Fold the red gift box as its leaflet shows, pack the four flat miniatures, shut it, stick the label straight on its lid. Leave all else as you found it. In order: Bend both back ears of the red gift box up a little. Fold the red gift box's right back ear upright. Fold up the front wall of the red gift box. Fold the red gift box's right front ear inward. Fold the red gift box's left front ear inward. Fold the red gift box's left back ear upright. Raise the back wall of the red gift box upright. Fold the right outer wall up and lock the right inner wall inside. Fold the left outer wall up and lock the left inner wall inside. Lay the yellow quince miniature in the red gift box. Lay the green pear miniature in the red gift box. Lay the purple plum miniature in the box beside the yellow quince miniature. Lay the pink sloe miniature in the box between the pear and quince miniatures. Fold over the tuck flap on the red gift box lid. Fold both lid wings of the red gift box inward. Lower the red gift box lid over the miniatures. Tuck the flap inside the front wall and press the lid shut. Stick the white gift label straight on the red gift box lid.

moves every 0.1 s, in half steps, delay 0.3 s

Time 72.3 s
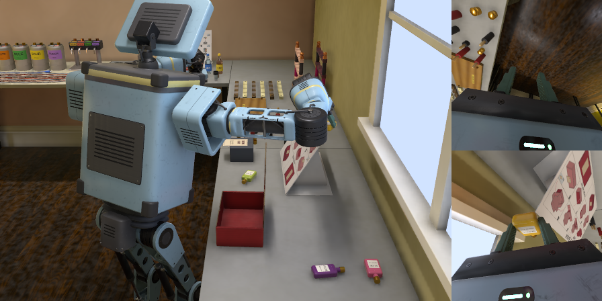C524 R591668680546584531419525553047e560631587 L458685823494596528402499480044e399640764

R433472559502500517500
R447478546504500513500
R468486526
R489496510502500504500
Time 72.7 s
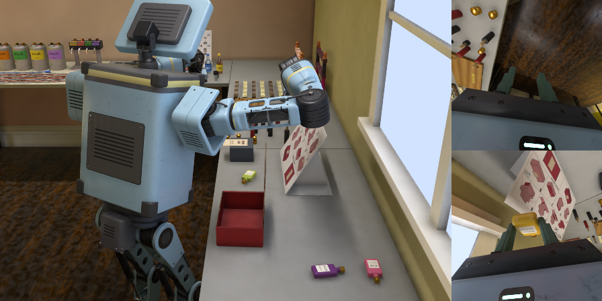C524 R573657696535588532418512555047e564620605 L458685823494596528402500480044e398640764

hold
hold
hold
B496499495
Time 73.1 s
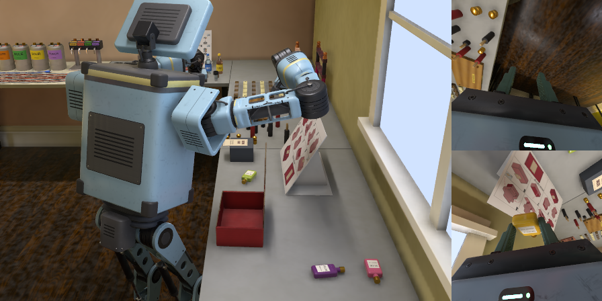C524 R567655701530589533417507556047e564619609 L458684823494596528402500480044e398640764

B486498484
B475496471
B464494459
B455493448
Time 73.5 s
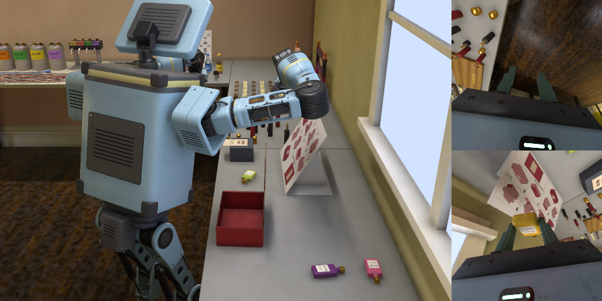C524 R568655701530589533417507556047e564619607 L459685823495596528402500481044e399640763

B448492440
B442492433
R496498498 B438492428
B437492426
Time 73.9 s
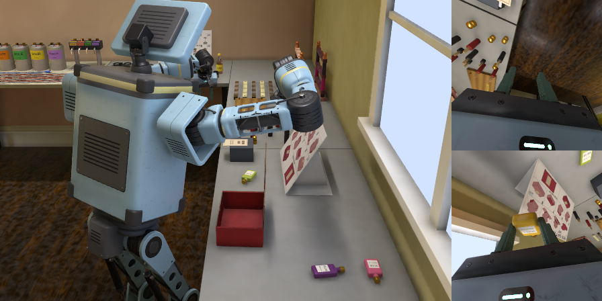C524 R567655663535589529426507567047e547619565 L477685800499596529400500495044e410640747

B437492427
B439492429
B443493434
R500498503497500500500 B449493441
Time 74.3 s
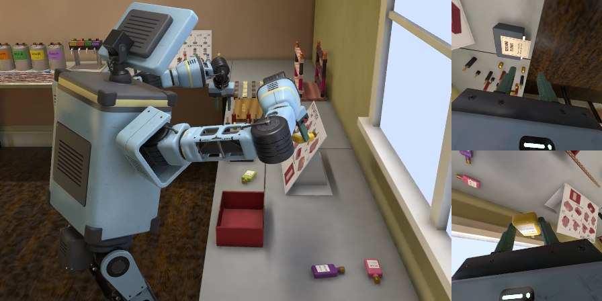C524 R557655613540589522441507580047e522619527 L495684765504596529401500515044e419640729

R501500506 B457494450
B467495461
R504502505500500500500 B477496473
B489498486
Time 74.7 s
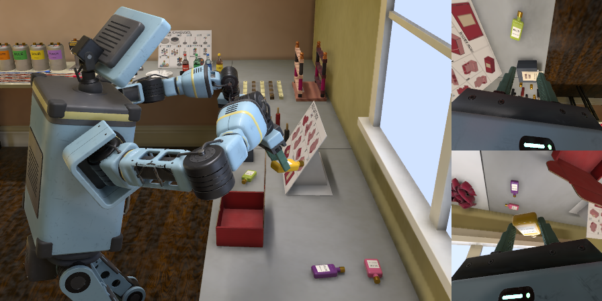C524 R533655560543589512460507591047e478618481 L507684721510596527407500536044e425640702

hold
hold
hold
hold
